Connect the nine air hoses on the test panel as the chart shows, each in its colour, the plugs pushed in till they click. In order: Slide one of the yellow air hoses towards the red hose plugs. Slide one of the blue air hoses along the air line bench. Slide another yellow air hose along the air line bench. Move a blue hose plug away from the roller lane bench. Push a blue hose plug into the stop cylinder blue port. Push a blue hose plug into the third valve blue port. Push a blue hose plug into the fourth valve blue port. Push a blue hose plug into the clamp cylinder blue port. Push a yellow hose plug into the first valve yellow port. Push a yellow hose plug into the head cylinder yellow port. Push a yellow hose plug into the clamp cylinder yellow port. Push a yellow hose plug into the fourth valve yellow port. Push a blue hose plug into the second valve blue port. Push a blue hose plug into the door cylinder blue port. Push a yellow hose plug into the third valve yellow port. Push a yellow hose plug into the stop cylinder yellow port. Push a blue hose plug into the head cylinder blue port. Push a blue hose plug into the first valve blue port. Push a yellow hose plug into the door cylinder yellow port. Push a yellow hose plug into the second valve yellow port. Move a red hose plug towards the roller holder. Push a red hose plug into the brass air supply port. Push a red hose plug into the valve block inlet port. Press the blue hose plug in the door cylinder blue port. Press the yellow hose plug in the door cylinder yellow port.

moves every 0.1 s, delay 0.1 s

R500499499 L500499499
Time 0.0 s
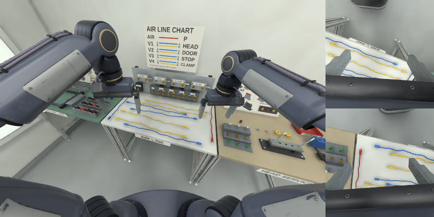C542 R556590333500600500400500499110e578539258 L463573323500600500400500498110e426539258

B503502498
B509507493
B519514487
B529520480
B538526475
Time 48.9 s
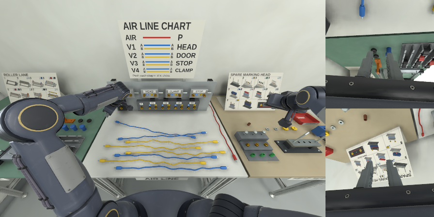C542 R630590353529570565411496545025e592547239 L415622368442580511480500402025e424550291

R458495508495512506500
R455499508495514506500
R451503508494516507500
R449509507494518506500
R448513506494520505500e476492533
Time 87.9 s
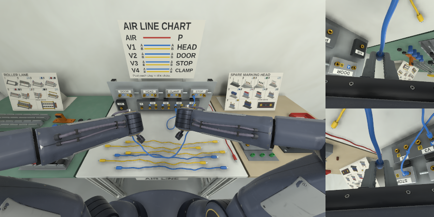C542 R543611351540568562419495558014e578542272 L448613343456569558426508434014e425539258

R459490540501482501500 L521493523502519498500
R459491540502483501500e494511533 L521494523502519498500
R460491539502483501500 L521494521502519498500
R463493539501483501500 L522494522502520498500
R467497539501483501500 L521495521501519498500
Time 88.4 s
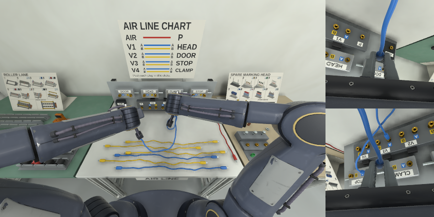C542 R522606371518568571405494530014e574546287 L459610355480568571408512462014e425539258

R476506539501483501500 L521495521501519499500
R487513537502485501500 L520495520501518499500
R496514530501488501500 L517495516502515499500
R498512521501492501500 L512495511502511499500
R500506510501496501500 L507497505501506499500
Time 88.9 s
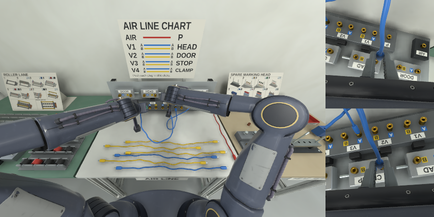C542 R511610390497567574400492503014e573553300 L469608365505567574401514494014e426539261

hold
hold
hold
hold
hold
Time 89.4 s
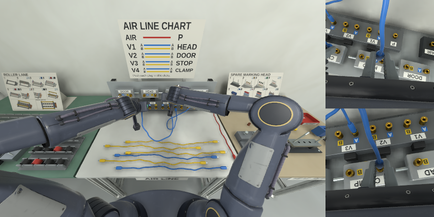C542 R510611393494566575400491499014e573554301 L471607367509566575401515499014e426539262

hold
hold
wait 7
R500500504499498500500
R500500510499497500500
R501499514e502509511
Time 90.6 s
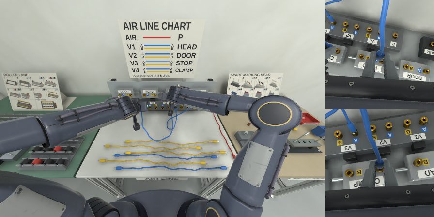C542 R511612394493567574400491498014e573555302 L471607367509566575401515499014e426539262

R500499514
R500499516
R500499518
R500499515
R500499510
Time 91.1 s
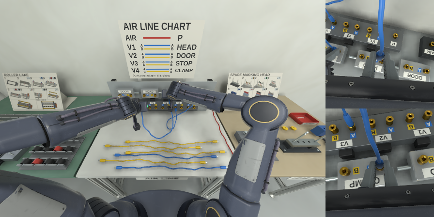C542 R510612401492569572400492497015e573559308 L471607368509566575401515499014e426539263

R500499502
R500499496
R500499494
hold
hold
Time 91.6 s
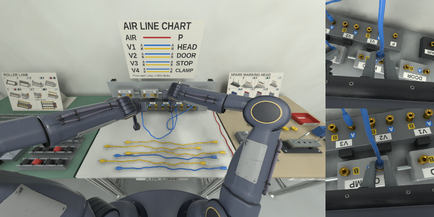C542 R511612400492567574400491497014e573558305 L471607367509566574401515499014e426539262

hold
R499498500
R499498503500499500511
R499499504
hold
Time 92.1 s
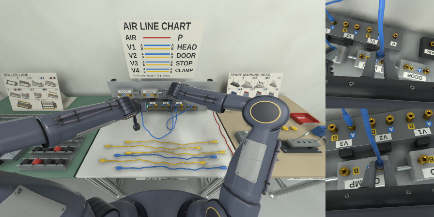C542 R511612400492567574400492497014e573558306 L471607367509566575401515499014e426539262

hold
R500500500500500500500
R501498498
R501497497
R502490489
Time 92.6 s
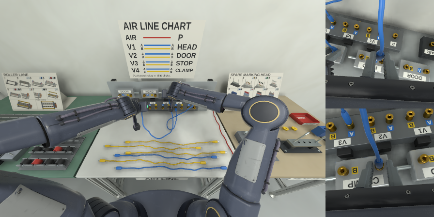C542 R511612401492567574400491496025e573559306 L471607367509566575401515499014e426539262

R503482479500501500500 L501499499
R510476471500504500500 L509500497500500499500
R518477469499508500500 L520501495500500498500
R534486474498510501500e514487472 L536502493500500496500
R548497480498512501500e518490471 L549503492500500494500
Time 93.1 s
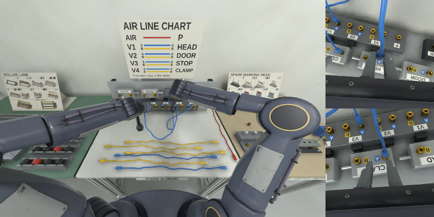C542 R516602390497567574400491504025e576552297 L476608366510566575401517499014e427539263

R557504484498512501500 L557503491500501493500
R556504483498512500500 L558504490500501492500
R555504483498512500500 L558504490500500492500
R555504483498513500500 L558504491501500492500
R554504484498512501500 L555504492501500493500
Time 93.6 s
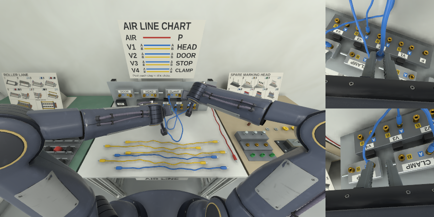C542 R544604381511570571404490525025e583546280 L505610362519564574404530499014e437539273

R554503483498512501500 L553505494500501493500
R556504483498512500500 L550508498500501494500
R554504483498512500500 L543511504500500495500
R554504483498512500500 L537516511500500495500
R553503483498512501500 L531519518e529515525
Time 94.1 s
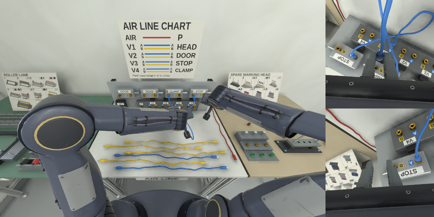C542 R572607373525572565411490545025e584543266 L531614362526562574408539499014e454541283

R553503483498512501500 L525523525501500498500
R553503483499512500500 L520526531500500498500
R541502486499509500500 L516528534
R530501489499507500500 L514531538
R516500494499504500500 L514531539
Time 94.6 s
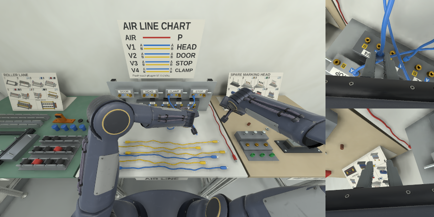C542 R597609366536574557422491561025e582541258 L543628377527561574409542499014e468551296

L512529537
L509523530
L506517522
L503508511
hold
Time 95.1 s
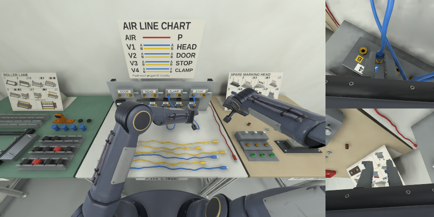C542 R600609365537575556423491563025e582541258 L548640393528561574409542499014e477564308

hold
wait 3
R498499499 L498498499
hold
hold
hold
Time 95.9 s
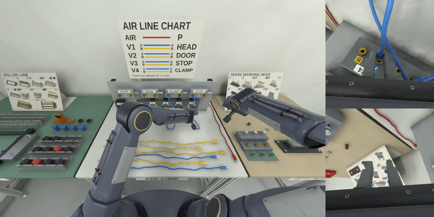C542 R600609365537574556423491563025e582541258 L548641393528561574409542499014e478565309

L499499504
L499499509
L498500513
L499499515500501500500
L499499516
L499499518
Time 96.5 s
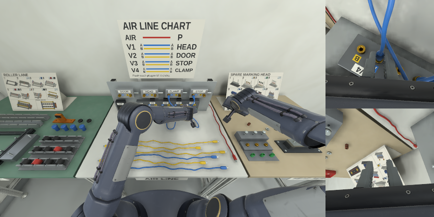C542 R600609365537574556423491563025e582541258 L548641398528561574409542499014e477568312

L499499516
L499499512
L498499502
L498499496
L498499495
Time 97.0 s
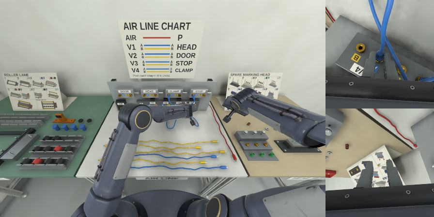C542 R600609365537574556423491563025e582541258 L548641401528562573409542500014e477570314

L499499495
hold
hold
L499498502
L499498507
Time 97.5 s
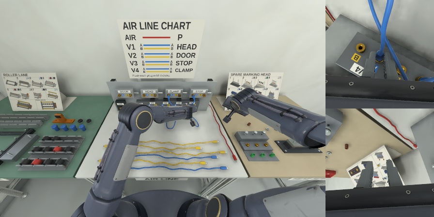C542 R600609365537575556423491563025e582541257 L548641400528561574409542500014e477569312

L498498508
hold
L498499505
L498499504501499500511
hold
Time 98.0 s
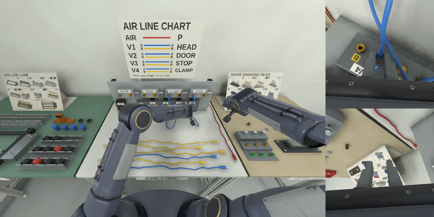C542 R600609365537574556423491563025e582541258 L548641401528562573409542500014e477570314

hold
hold
L499500501
L499497498
L499496497
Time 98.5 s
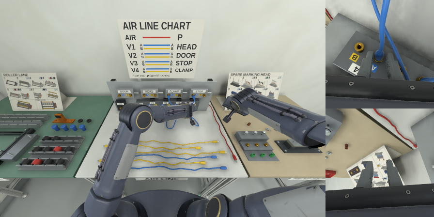C542 R600609365537575555423491563025e582541258 L548641402527561574409542499025e477570313

L497493492
L494488484
L489477472e485475485
R498499498500501500500 L485470464
R497500496500503500500 L483466459500499500500
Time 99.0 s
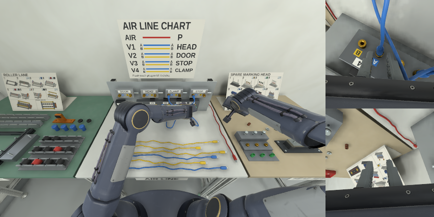C542 R600609365537575556423491563025e582541257 L546636396528561574409542499025e474564309

R495501493499506500500 L483467459499496500500
R492503489499511500500 L483468460497492501500
R489505486498516501500 L482471463495488502500
R488506484497518501500 L479474465494485502500
R488505483497518501500 L476479469494483502500
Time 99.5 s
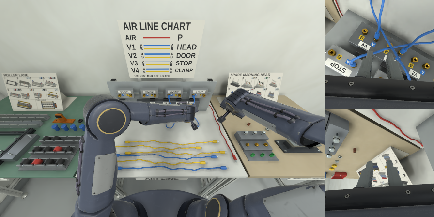C542 R597611361544576548434492574025e582541260 L538620376520563575410541489025e465549295

R487505482498518500500 L470485474494481503500
R487505481498519500500e505505516 L462492478493480503500
R486505482497519501500 L456498483493481503500
R487506482497519501500 L452501486493481503500
R485506482497519501500 L450503486493480503500
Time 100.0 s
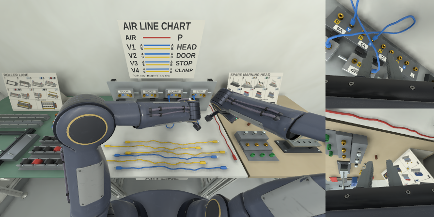C542 R591614352556578528462495592025e584543266 L522613364494571570417535457025e461544287

R486507481497519501500 L450504486494480503500
R488510483497517501500 L450503487494481503500
R489516485498515500500 L450503487494481502500
R491525489499511500500 L451503486493481502500e485498498
R493534492499508501500 L452502485493481503500e486499499
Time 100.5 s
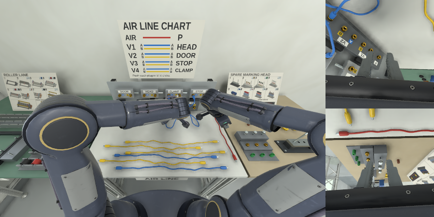C542 R585619344560580506492499600025e584546276 L497615357470578555435526428025e454541283

R497543495 L453502486494481503500
R498548497 L451502485494481503500
R499540499500500500500 L453502485494481502500
R499530499 L452502485494481502500
R499515499e504508510 L453502485494481503500
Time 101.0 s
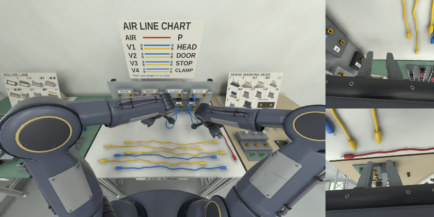C542 R583640342560580500500500600025e586551287 L472616350451581533462514409025e447540281

L454502485494481503500
L457505486494482502500
L461511488494484502500
L471521490496488502500
L479531493497492502500
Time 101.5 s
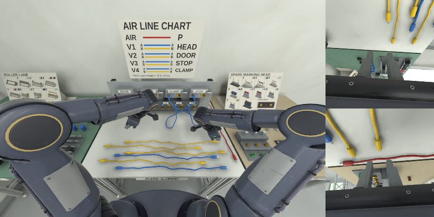C542 R583644342560580501499500600025e587553290 L450619343442581507493503400025e442541280

L488542495499496501500
L496548498500498500500
L499543498
L500531499
L500516499
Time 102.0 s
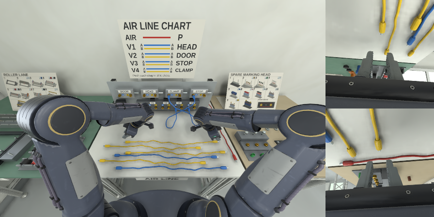C542 R583644342559580501499500600025e587553289 L444640341440580500501500400025e445544289

hold
hold
hold
R499508499500499496500 L500508499500499504500
R499517499500499492500 L500517498500498508500
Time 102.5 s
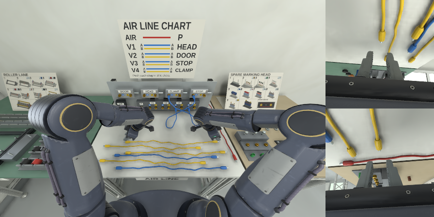C542 R583644342560580501499500600025e587553290 L444644341440580500501501400025e447546291

R499524500500498489500 L500524499499498511500e523517526
R499524499501498488500 L500524498499498512500
R500519499501498490500 L500519498500498509500
R501512499500499493500 L499512499501498506500
R500505499 L499506499500499503500
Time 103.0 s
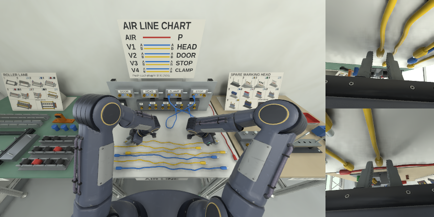C542 R583655342573568503496500600025e583560302 L444655340427568496505500400025e457553302

hold
hold
R500499499500499500475 L499499499501500500475
hold
L500499499500500500500
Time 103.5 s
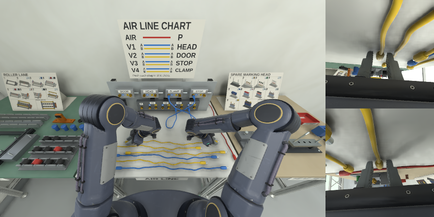C542 R583656342574567503496500600025e582561305 L444656341426567496505500400025e459555304

hold
hold
L499500499
hold
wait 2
R498493499500498500500 L501492500500503500500
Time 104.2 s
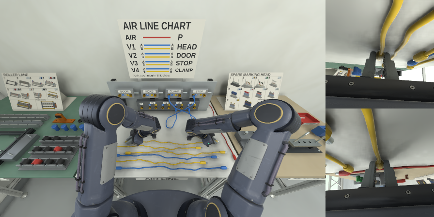C542 R583656342574567503495500600014e582561305 L444656340426567496505500400014e459555304

R497484500501495500500 L502482500501506499500
R496472499501491500500 L504470500501510499500
R494463499501488501500 L507463499501514499500
R493460497501485501500 L512461497501517499500
R492462495501483500500 L515463495502518499500
